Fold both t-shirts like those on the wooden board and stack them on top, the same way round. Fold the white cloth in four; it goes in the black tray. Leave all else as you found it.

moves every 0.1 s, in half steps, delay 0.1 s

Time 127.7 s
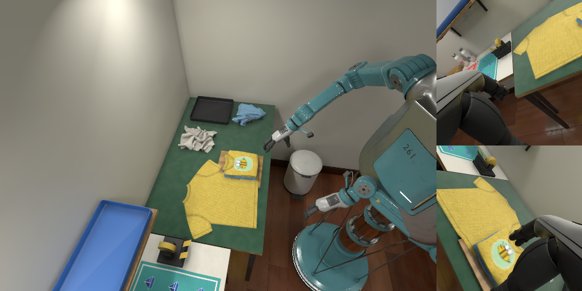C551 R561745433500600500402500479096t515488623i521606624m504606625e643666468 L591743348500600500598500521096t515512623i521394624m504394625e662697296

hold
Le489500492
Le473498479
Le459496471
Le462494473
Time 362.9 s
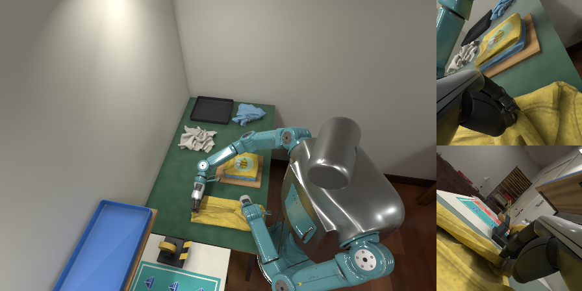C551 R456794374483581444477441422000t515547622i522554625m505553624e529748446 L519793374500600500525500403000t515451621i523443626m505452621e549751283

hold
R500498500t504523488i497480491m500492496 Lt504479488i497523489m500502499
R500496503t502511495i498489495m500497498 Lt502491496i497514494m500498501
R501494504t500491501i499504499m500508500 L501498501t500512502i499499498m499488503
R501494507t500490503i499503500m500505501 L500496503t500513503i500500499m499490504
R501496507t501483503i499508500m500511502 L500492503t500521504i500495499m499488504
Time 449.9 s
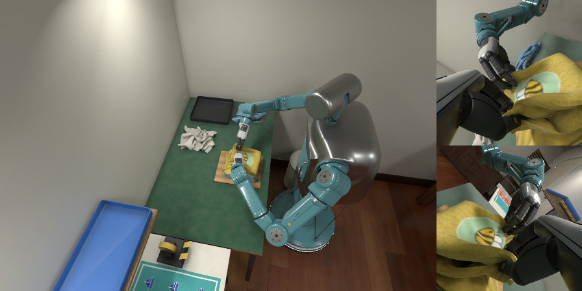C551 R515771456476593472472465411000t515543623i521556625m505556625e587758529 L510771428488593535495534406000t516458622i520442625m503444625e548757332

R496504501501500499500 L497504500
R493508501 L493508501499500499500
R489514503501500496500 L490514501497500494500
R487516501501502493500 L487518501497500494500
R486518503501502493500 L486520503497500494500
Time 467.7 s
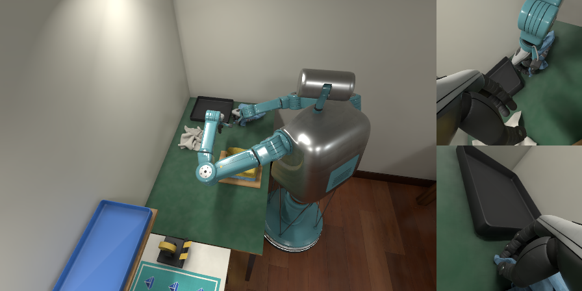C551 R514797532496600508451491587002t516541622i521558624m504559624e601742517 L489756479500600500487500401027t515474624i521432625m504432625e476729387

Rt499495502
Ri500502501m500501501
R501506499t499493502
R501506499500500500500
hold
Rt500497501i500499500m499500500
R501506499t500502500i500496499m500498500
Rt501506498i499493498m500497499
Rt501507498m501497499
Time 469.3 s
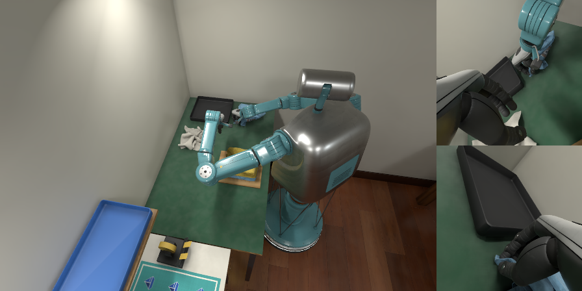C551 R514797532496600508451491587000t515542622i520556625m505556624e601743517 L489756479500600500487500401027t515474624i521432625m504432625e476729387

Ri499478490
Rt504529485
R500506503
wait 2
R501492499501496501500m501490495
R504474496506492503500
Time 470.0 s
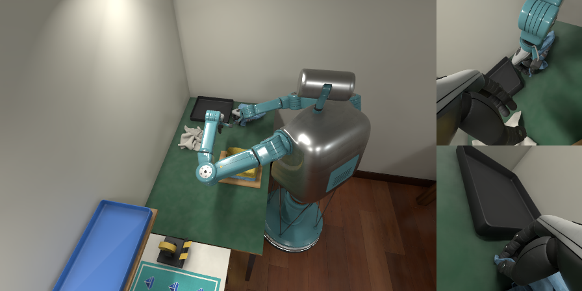C551 R514797532496600508451491587000t516542623i521556625m504555624e601743517 L489756479500600500487500401027t515474624i521432625m504432625e476729387

R506452497509488506500
R506440494510486507500t504530484
R506436494513484507500
R506436497514486506500i498477489e517474528
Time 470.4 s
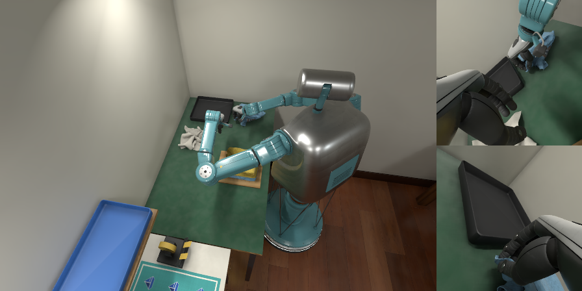C551 R515787531490599514444483581000t516542623i521556625m504555624e604741522 L489756479500600500487500401027t515474624i521432625m504432625e476729387

R506438497517488508500e516472527
R504438499521488510500
R504438501521488510500
R504440501521488510500
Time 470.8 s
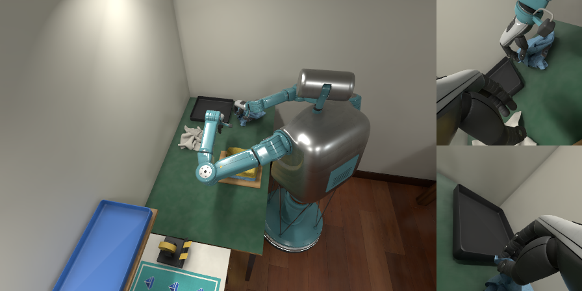C551 R516774531482595526438469572000t516542623i522556625m504555624e608736528 L489756479500600500487500401027t515474624i521432625m504432625e476729387

R504440504521490510500
R504442504521490510500
R506440506521490510500e516472518
R504440504521490510500e516470518
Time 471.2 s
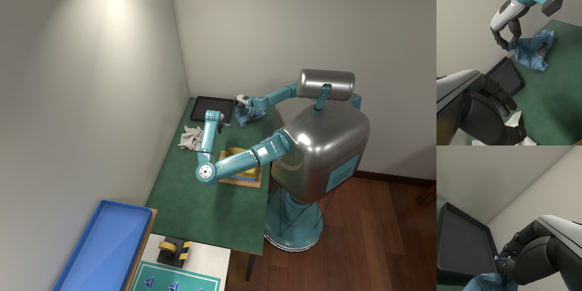C551 R516761532473588538436454561000t516543623i522556625m504555624e611732531 L489756479500600500487500401027t515474624i521432625m504432625e476729387

R503438506521490510500e513470515
R501440507520492508500e510472513
R504440510520494508500
R503438511520494508500m501490496
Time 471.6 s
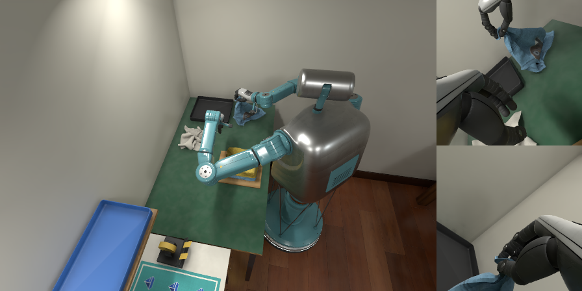C551 R517748534464580549436441549000t516543623i522556625m504555624e614725535 L489756479500600500487500401027t515474624i521432625m504432625e476729387

R503438511520494508500
R504438513521494507500
R504442513518494507500m500490495e514468511
R503450511517494506500t503530484
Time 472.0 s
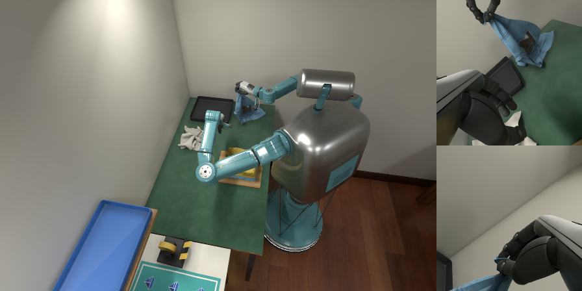C551 R517734537458570558437431537000t517543623i522556625m505554624e617720537 L489756479500600500487500401027t515474624i521432625m504432625e476729387

R501460510513496504500
R501472507510498504500
R501484504506498503500
Ri497476488
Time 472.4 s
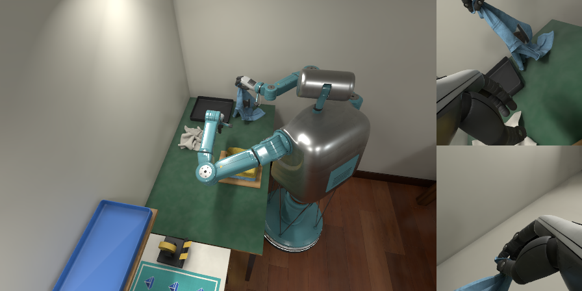C551 R517726539454563563439426529000t517543623i522557626m505554624e619716538 L489756479500600500487500401027t515474624i521432625m504432625e476729387

hold
hold
hold
hold
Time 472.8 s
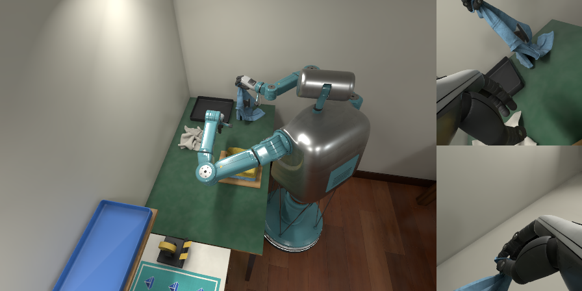C551 R517726539453563562439426528000t518543623i523556626m505554624e619716539 L489756479500600500487500401027t515474624i521432625m504432625e476729387

hold
hold
hold
hold
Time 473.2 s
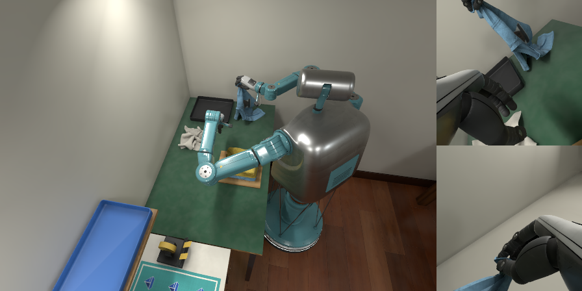C551 R517726539453563562439426528000t518543623i523556626m505554624e619716539 L489756479500600500487500401027t515474624i521432625m504432625e476729387

hold
hold
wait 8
R509500508503496497500 L506502508
R516498518506492494500 L511504517500502500500
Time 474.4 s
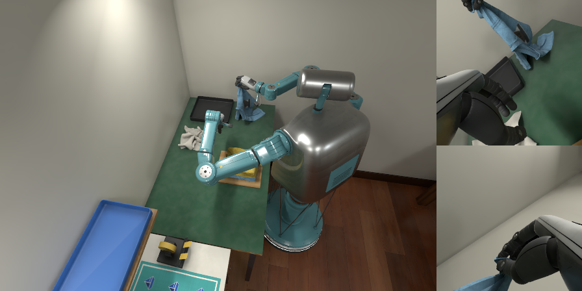C551 R518726539453563562438426528000t518543623i523556626m505554624e619716539 L489756479500600500487500401027t515474624i521432625m504432625e476729387

R523498525507488493500 L520506525
R527498530510486493500e552482518 L526508531500502500500
R531498531511486491500 L530512532500502500500
R531498531511486489500 L531512534500502500500
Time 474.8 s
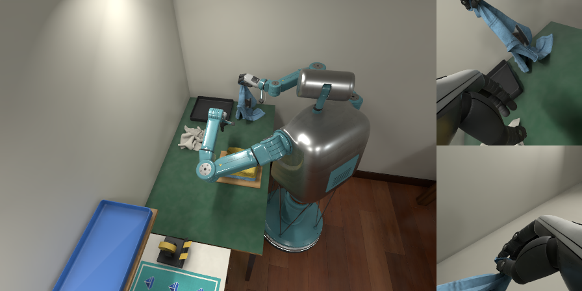C551 R522726544451561562433428518000t518543623i523556626m505553624e628714542 L493758485500600500486500401027t515474624i521432625m504432625e476733394

R533500527510486490500 L536512535500502500500
R531502525510486490500 L538512535500504500500
R533504524508486491500 L543512534
R531504522508486491500 L544514532500504500500
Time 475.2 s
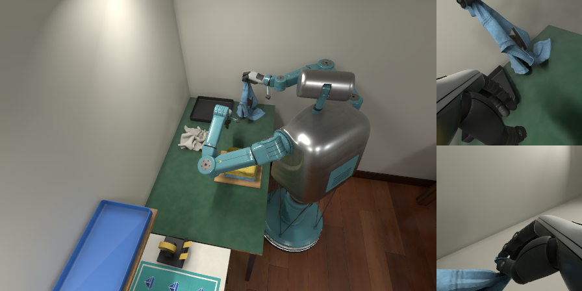C551 R529726550449560562426433505000t518543623i523556626m505553624e639711544 L501761492500600500484500401027t515474624i521432625m504432625e477739404

R526504520510486490500 L545516534
R518504515508488489500 L544516535500502500500
R514504511504492493500e525482500 L543516534501502501500
R510502507503496497500 L543516531501502501500
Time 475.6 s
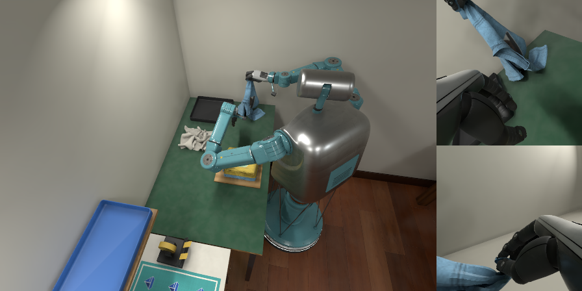C551 R534727554448560561422438494000t518543623i523556626m505553624e648709545 L510764499500600499482499402027t515474624i521432625m504432625e479744414

R507502504501496499500 L543518531500504500500
R504504504501496496500 L543518531
R506504506 L543518531t500496500i500502500m500501500
R504502504501498499500 L543520531500502500500t500499500i500501500
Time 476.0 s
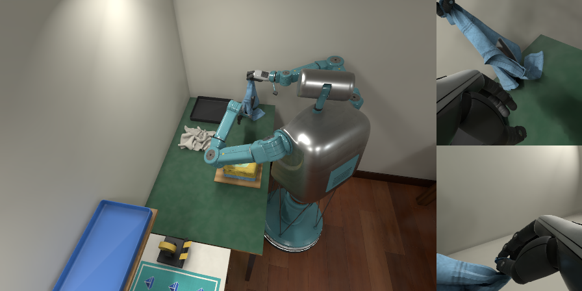C551 R535727555448560560421440491000t518543623i523556626m505553624e651707545 L519768506500600499480499402027t515474624i521432625m504432625e483747423

R504500501501498499500 L543522531503504500500
R503500503501498499500 L540522531t500502500
L538522529504502499500t500501500
L538524529504500499500
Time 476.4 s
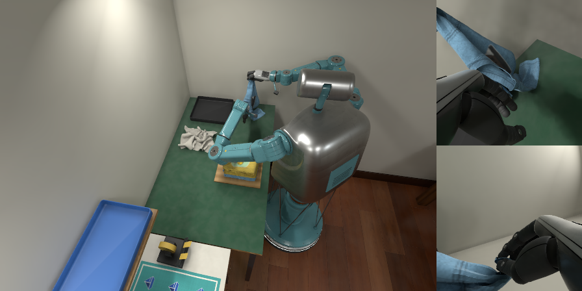C551 R536728555447560560420440490000t518543623i523556626m505553624e652706545 L527772513500600500478500402026t515474624i521433625m504433625e488751430

L537524528504500499500
L531522525506500500500
L523516520506500500500
R500500500 L516514513504500499500
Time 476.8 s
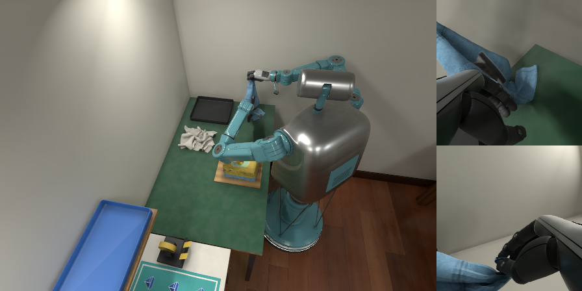C551 R536728555447560560420440490000t518543623i523556626m505553624e652706545 L535777519501600504478504403026t515474624i521433625m504433625e493755435

L509508508
hold
hold
hold
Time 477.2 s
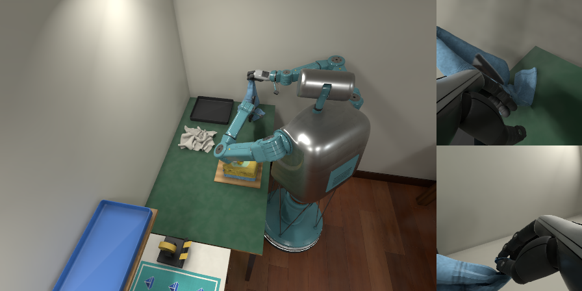C551 R536728555447560560421440490000t518543623i523556626m505553624e652706545 L536778520501600505478505403026t515474624i521433625m504433625e495756436

hold
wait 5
L506502503500496500500
L511504508500492500500
L518506515503488500500
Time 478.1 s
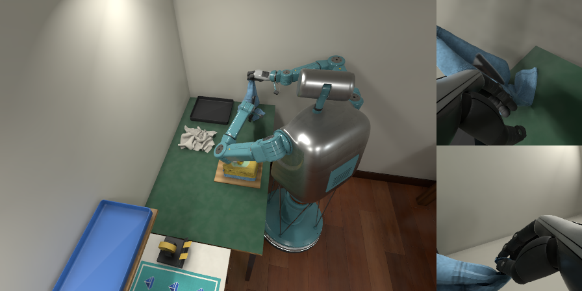C551 R536728555447560560420440490000t518543623i523556626m505553624e652707545 L536778520501600505479505402026t515474624i521433625m504433625e495756436

L521508521503486500500
L520512523503484500500
L519514524503484500500
L516514524503484500500
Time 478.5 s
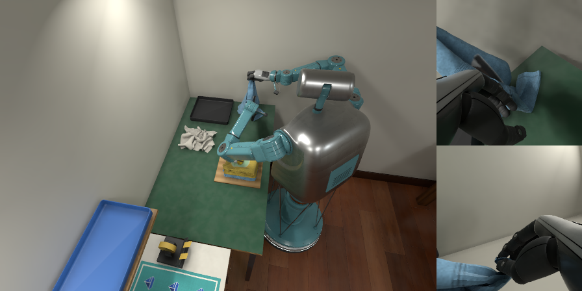C551 R536728555447560560420440490000t518543623i523556626m505553624e652706545 L540780524501600507489507401026t515474624i521433625m504433625e499758440

L513514524503486500500
L509516525503486500500
L507518527500484500500
L504520530500484500500
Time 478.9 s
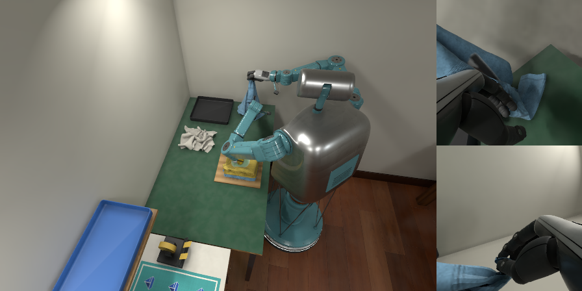C551 R536728555447560560420440490000t518543623i523556626m505553624e652706545 L543783530500600508499508400026t515474624i521433625m504433625e505761443

L504522530501484501500
L504524524501486501500
L503528517500488500500
L500530511500490500500
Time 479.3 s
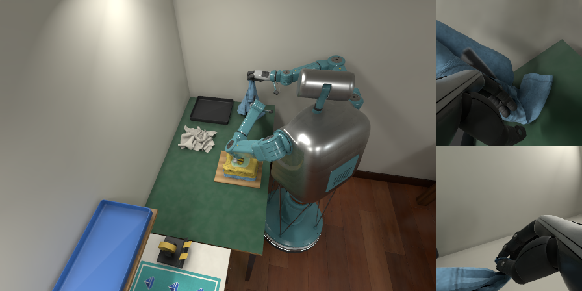C551 R536728555447560560420440490000t518543623i523556626m505553624e652706545 L544788535499600508511508401026t515474624i521433625m504433625e510762447

L499530507
L499524504501496499500
L499520501
L499510501500498500500
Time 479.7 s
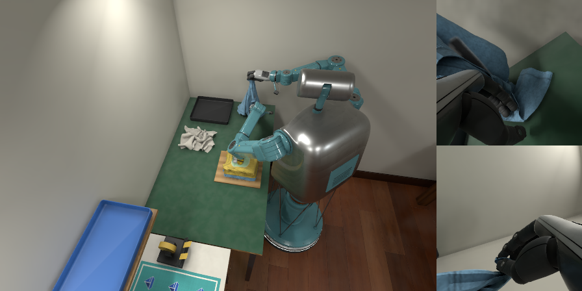C551 R536728555447560560420440490000t518543623i523556626m505553624e652707545 L544794537499600508516508402026t515474624i521433625m504433625e513764447

L500504500
L500500500
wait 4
L500502500
L500504500
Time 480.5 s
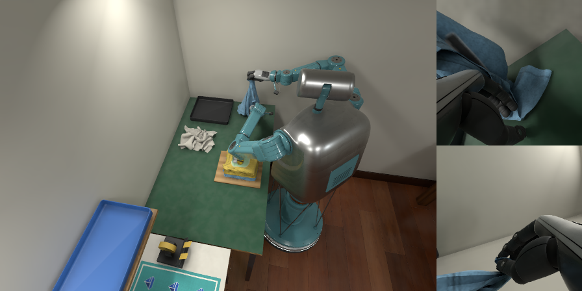C551 R536728555447560560421440490000t518543623i523556626m505553624e652707545 L544795537499600508517508402026t515474624i521433625m504433625e513764447

L500506500
L500506500
L500508500
L500508500
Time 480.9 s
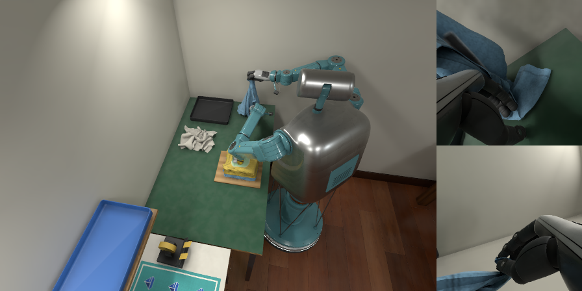C551 R536728555447560560421440490000t518543623i523556626m505553624e652707545 L544796537499600508517508402026t515474624i521433625m504433625e513764447

L500506500
L500504500
L500506500i500499500m500499501
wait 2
R501500501
hold
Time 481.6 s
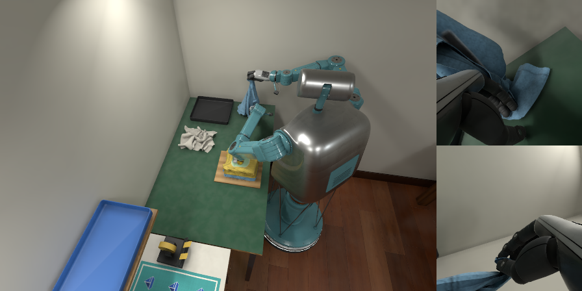C551 R536728555447560560421440490000t518543623i523556626m505553624e652707545 L544797537499600508517508402026t515474624i521433625m504432625e514765446

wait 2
L499506501t500499500m500501500
L500506503t501494499i500503499m500503499
L499508504501500501500t501486496i500508498m500505498
Lt502477493i499514496m500507497
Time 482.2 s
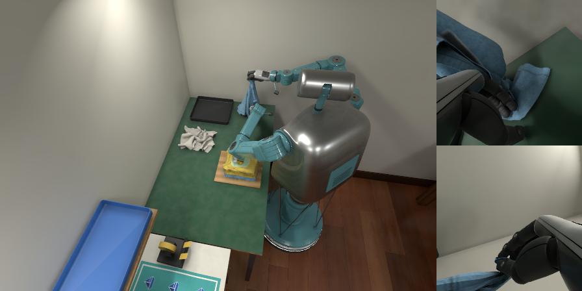C551 R536728555447560560421440490000t518543623i523556626m505553624e652707545 L544797538499600508517508402022t515472624i521434625m504434625e514765447

L500504503t502480493i499513496m500506498
Lt502480491i499514495m500508498
L500502503t498514506i501493504m500497503
Lt499513506i501494503m500496503
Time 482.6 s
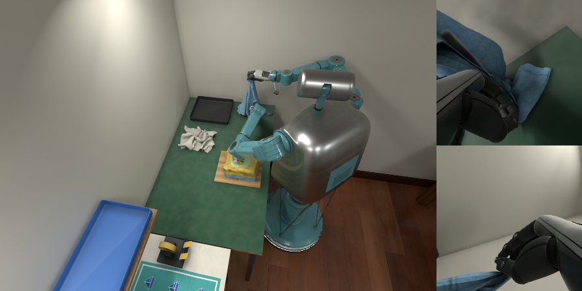C551 R536728555447560560421440490000t518543623i523556626m505553624e652707545 L543797538498600509517509402000t516453618i520444622m504442622e514765447

L500502503t500503502i500501500m500499501
L500506503501500499500t500504501i500499501m500501501
L499506504t500496499i500501500m500500501
L499504501500500500500t501489497i500505499m500502500
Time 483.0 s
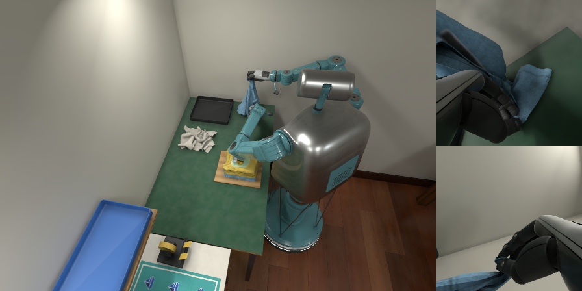C551 R536728555447560560421440490000t518543623i523556626m505553624e652707545 L543797539498599510517510402004t516462623i521443624m504442624e514765447

L499506504t502479492i500510496m500504498
Lt504474487i499516493m500507497
L499506501500500500500t504476487i499517492m500507497
Lt504478488
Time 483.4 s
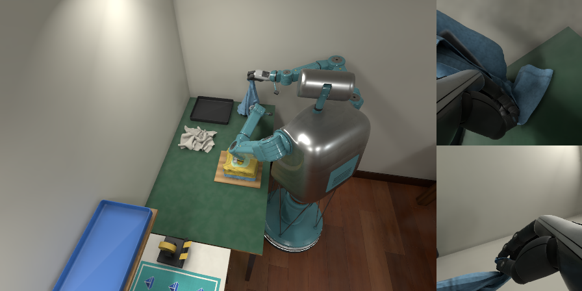C551 R536728555447560560421440490000t518543623i523556626m505553624e652707545 L543797540498599510517510402000t515452620i521446623m504446622e514765447

hold
L500506500t505479488i498517492m501505498
hold
hold
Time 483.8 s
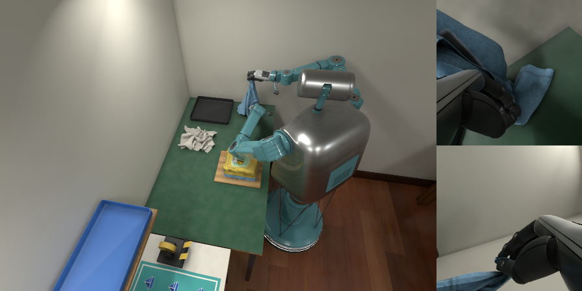C551 R536728555447560560421440490000t518543623i523556626m505553624e652707545 L543798540498599510517511402000t515446618i525451622m504447622e514765447

L503506500t503488493i495507497m500505498
Lt502491495i496505498
L500500500t499517510i498492506m500498504
L497500500t500516510i499493505
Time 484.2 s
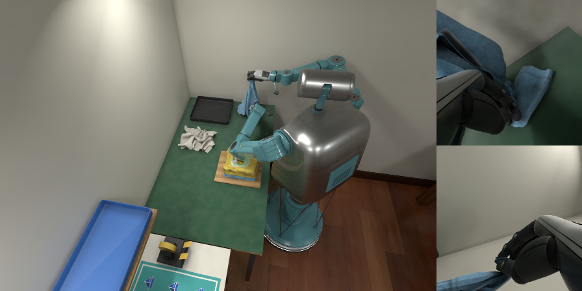C551 R536728555447560560421440490000t518543623i523556626m505553624e652707545 L543798540498599510517511402000t514440615i522454620m504449622e514765447

Li500495504m500500503
Lt501512507i499500502m500502502
Lt501511506m500504501
Li499503500
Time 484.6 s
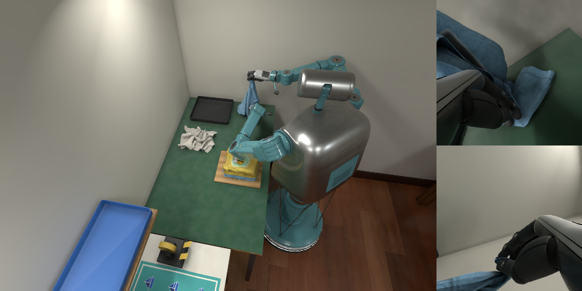C551 R536727555447560560421440490000t518543623i523556626m505553624e652707545 L543797540498599510517511402000t514442620i522450625m503450625e514765447

Lt502502501i498509497m501506498
Lt504487494i497519492m502510495
Lt506475485i496527486m502514492
hold
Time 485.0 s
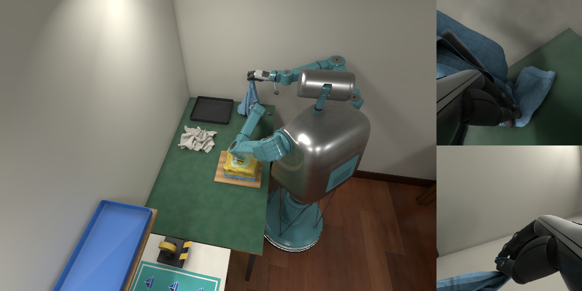C551 R536728555447560560421440490000t518543623i523556626m505553624e652707545 L543797540498599511517511402000t515443621i522449626m505453626e514764447

hold
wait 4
L500502497t505481488i496522488m501510494
L500496497t503493496i497514494m501505497
L499490499t502513503i499498500m500493501
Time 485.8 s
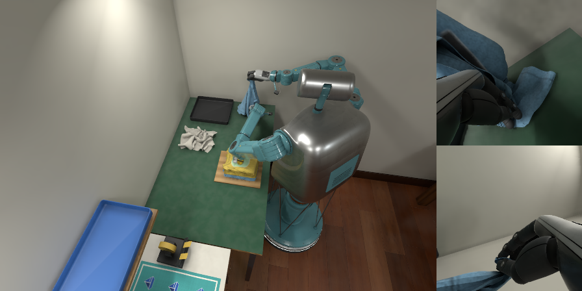C551 R536728555447560560421440490000t518543623i523556626m505553624e652707545 L543797540498599510517511402000t514442620i522450625m504454625e514764447

L500486500t501514504i500499500m500496500
L501486499t502519505i501495500m500491501
L503488500500498500500t501517505i500497500m500495501
L504492501497492500500t501522505i500491500m500490501
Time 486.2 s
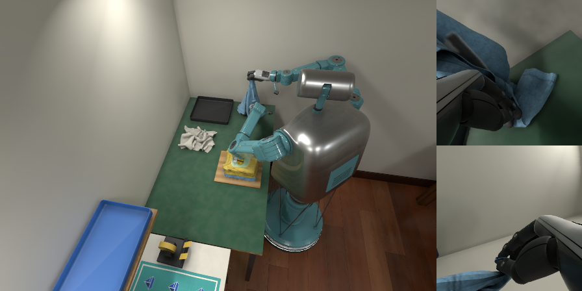C551 R536728555447560560421440490000t518543623i523556626m505553624e652706545 L543795540498599510517510402000t514443619i522450625m504452624e514764448

L506496503493486499500t502524506i501486501m499484502
L507498504493482499500t501531507i500481502m500484502
L506500503496482499500t501533508m500487502
L504500501497484500500t501531509i500481504m500488503
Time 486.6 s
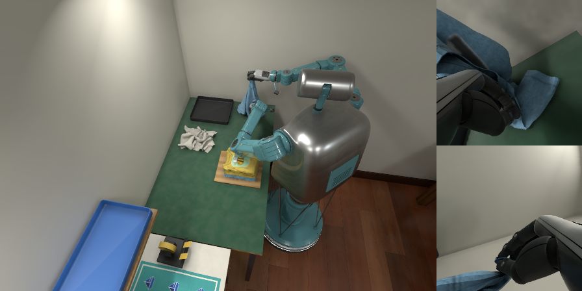C551 R536728555447560560421440490000t518543623i523556626m505553624e652706545 L544793540498600506525507403000t514443616i522450621m504447622e517763450

L503502500499488499500t501532510m500487504
L501500499500494500500t501532510m500486504
hold
L500500500m500486504
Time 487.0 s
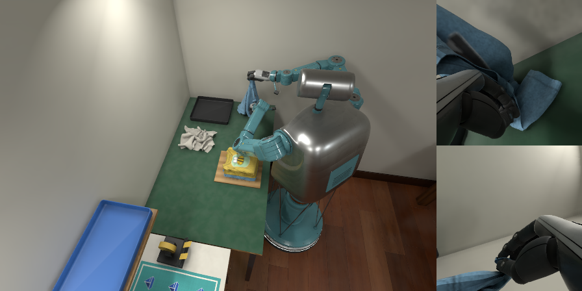C551 R536728555447560560421440490000t518543623i523556626m505553624e652706545 L545794540498600505534505406000t514444615i522449621m504444622e519764452

Li499492501m501494501
hold
hold
hold
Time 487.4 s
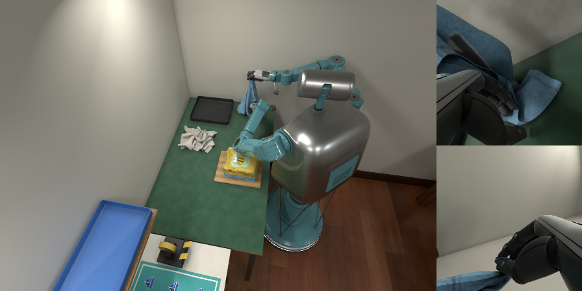C551 R536728555447560560421440490000t518543623i523556626m505553624e652706545 L545794540498600505534505406029t515475625i521431625m504431625e519764452

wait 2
L503498500500504500500
L506496500500510500500
L508496500500514500500
L510498501500516500500
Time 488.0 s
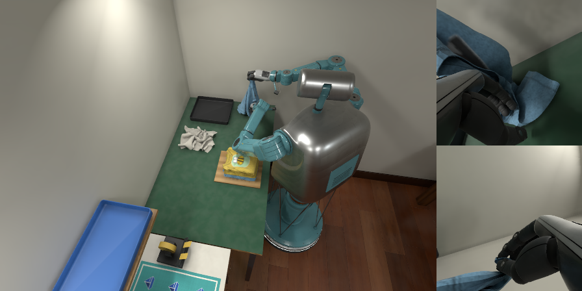C551 R536728555447560560421440490000t518543623i523556626m505553624e652706545 L546793540498600505529506405030t515476625i521431625m504431625e519764452

L510498504503518500500
L509500506503520500500
L509502506501518499500
L507506507500516500500
